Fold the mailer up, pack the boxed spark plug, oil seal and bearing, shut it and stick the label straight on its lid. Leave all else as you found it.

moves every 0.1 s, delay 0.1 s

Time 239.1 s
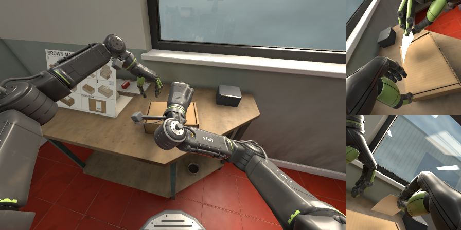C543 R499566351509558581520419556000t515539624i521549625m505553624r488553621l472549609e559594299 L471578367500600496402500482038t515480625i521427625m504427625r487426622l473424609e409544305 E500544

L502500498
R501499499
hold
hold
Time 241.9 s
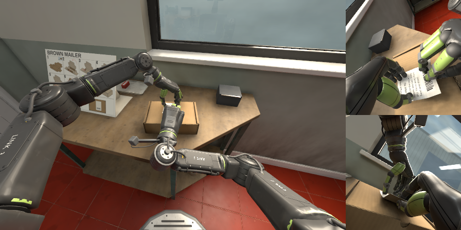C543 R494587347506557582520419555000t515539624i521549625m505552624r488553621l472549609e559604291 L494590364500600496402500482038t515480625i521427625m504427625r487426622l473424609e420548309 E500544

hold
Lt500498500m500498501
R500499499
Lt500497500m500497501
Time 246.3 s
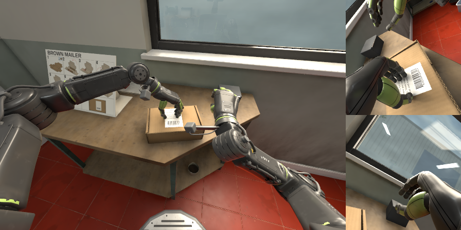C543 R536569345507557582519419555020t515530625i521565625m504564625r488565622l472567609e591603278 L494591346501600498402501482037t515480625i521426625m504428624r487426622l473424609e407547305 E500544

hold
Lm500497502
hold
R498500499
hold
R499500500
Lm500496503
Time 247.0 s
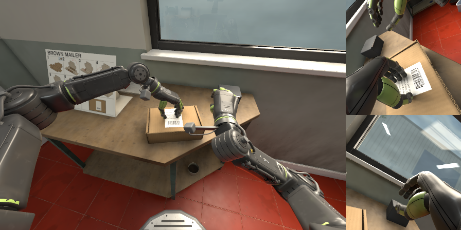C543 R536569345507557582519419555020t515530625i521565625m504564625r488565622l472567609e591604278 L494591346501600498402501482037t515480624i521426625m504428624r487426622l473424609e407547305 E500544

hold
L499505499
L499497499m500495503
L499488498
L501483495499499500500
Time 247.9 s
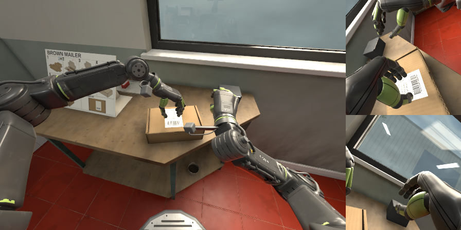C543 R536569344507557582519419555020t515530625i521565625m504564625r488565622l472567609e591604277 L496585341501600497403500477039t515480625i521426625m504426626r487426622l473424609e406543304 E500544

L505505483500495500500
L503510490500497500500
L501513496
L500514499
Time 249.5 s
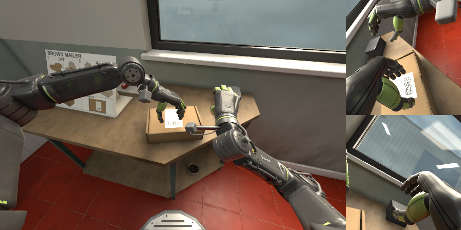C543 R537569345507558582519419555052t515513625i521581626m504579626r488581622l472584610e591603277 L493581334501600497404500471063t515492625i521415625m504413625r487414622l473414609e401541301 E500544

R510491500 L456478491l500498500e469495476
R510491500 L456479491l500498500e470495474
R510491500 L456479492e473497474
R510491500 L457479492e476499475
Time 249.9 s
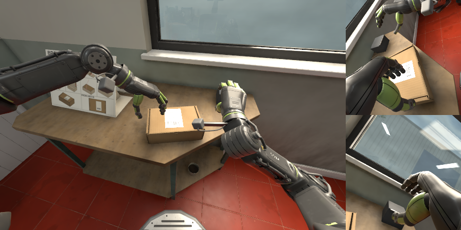C543 R542565345507558582519419555059t515510625i521584625m504584626r488585622l472587609e595601276 L474572331501600497404500471065t515494625i521413625m504413626r487413622l473411609e389538291 E500544

R511491500 L457478492e478499475
R510492500 L459480492
R506495500 L475488495
L492495498
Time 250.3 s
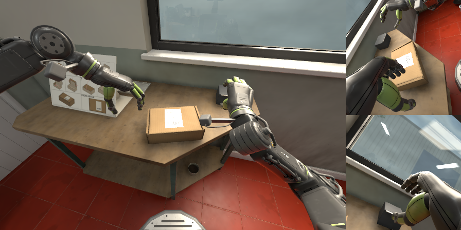C543 R546562345507557582519419555060t515510625i521584625m504584626r488585622l472587609e599598276 L456564328501600497405500470065t515494625i521413625m504413626r487413622l473411609e379539280 E500544

hold
hold
hold
hold
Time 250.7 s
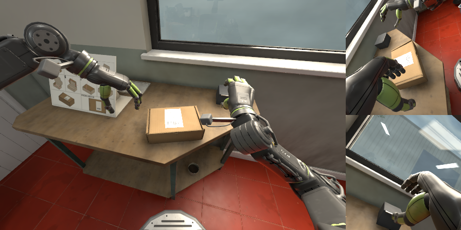C543 R546562346507557582519419555060t515510625i521584625m504584626r488585622l472587609e599598275 L456564328501600497404500471065t515494625i521413625m504413626r487413622l473411609e378539279 E500544

hold
R501499498
hold
hold
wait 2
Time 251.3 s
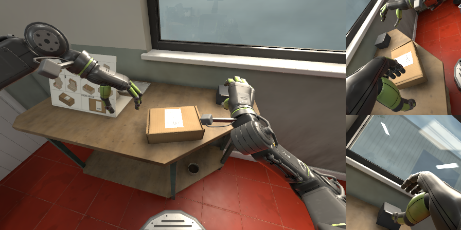C543 R546562345507557582519419555060t515510625i521584625m504584626r488585622l472587609e599598275 L456564328501600497404500471065t515494625i521413625m504413626r487413622l473411609e378539279 E500544

hold
hold
hold
hold
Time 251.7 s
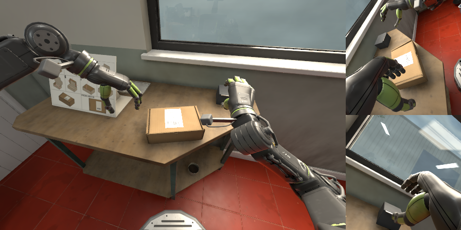C543 R546562345507557582519419555060t515510625i521584625m504584626r488585622l472587609e600598275 L456564328501600497404500471065t515494625i521413625m504413626r487413622l473411609e378539279 E500544

hold
hold
hold
hold
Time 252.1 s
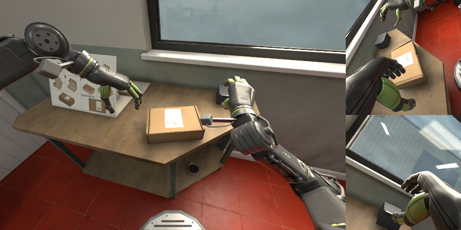C543 R546562345507557582519419555060t515510625i521584625m504584626r488585622l472587609e600598275 L456564328501600497404500471065t515494625i521413625m504413626r487413622l473411609e378539279 E500544

done
